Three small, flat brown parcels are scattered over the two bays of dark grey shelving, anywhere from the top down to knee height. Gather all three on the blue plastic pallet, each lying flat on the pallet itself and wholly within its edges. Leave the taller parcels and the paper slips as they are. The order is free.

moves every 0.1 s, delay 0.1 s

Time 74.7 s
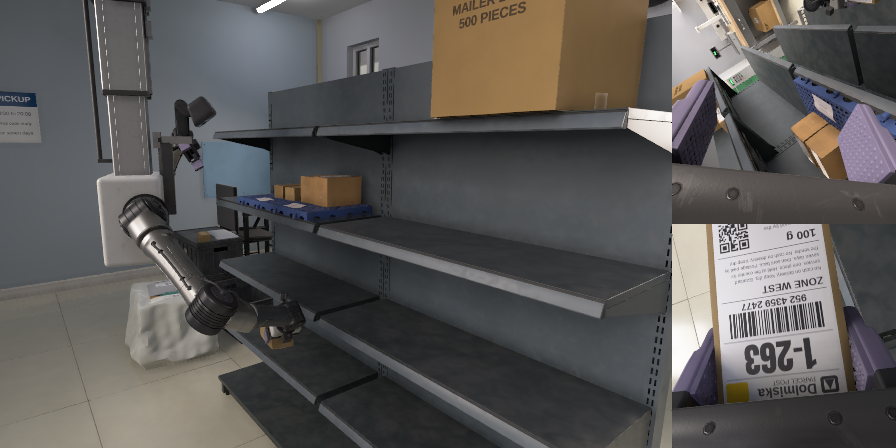C510 R450660606468567567590500544076e422599512 L355513698546549426524573563094e291553764

B477570499
B477569500
B478569500
L501500500 B479568499
B479567499
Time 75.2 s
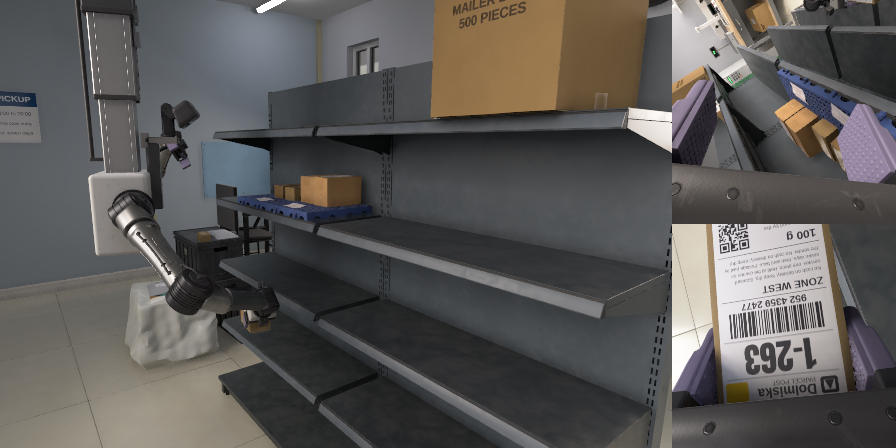C510 R425660638468567567590500544076e398599544 L331513731546549426525573563094e268553797

B478565500
B479562500
B481560499
B482557499
B482554500
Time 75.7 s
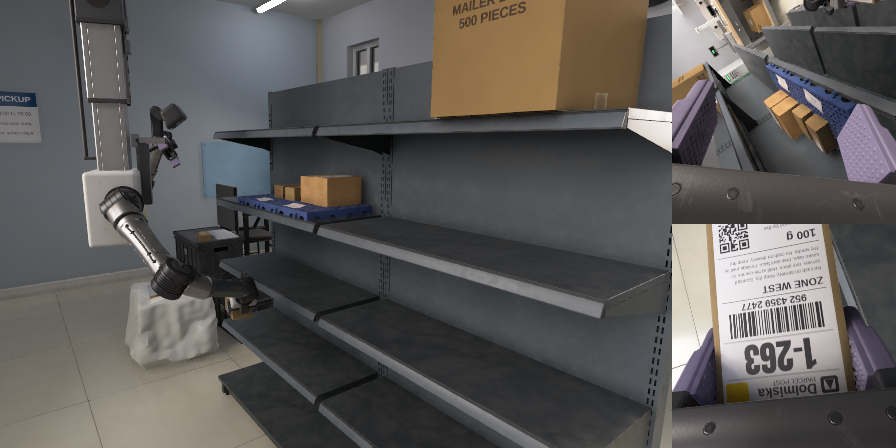C510 R403660668468567567590500543076e376599574 L310513761546549426525573563094e246553827

B483551500
B485548499
B486544499
B487540500
B488535500
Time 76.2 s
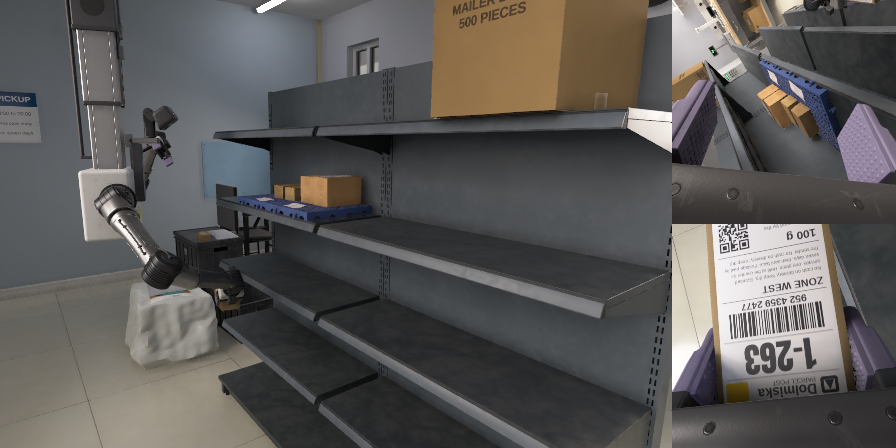C510 R386660692468567567590500543076e358599597 L293513784546549426525573563094e229553851

B490530500
B492526500
B493521500
B495516500
B496511500
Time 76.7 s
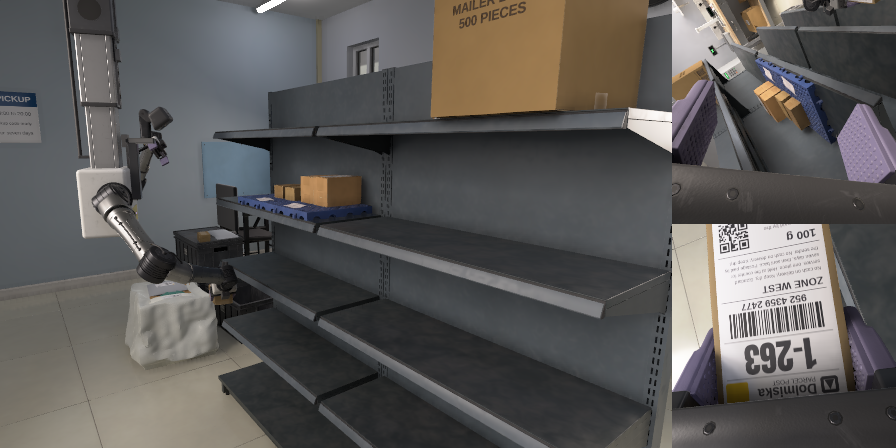C510 R377660705468567567590500543076e348599611 L283513798546549426525573563094e219553864

B498506500
hold
hold
R501499499
hold
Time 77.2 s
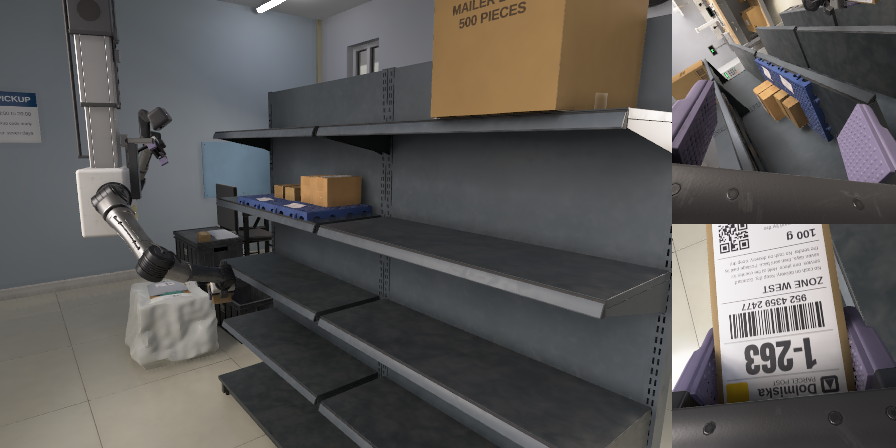C510 R375660708468567567590500543076e347599614 L281513800546549426525573563094e218553867

hold
hold
hold
hold
hold
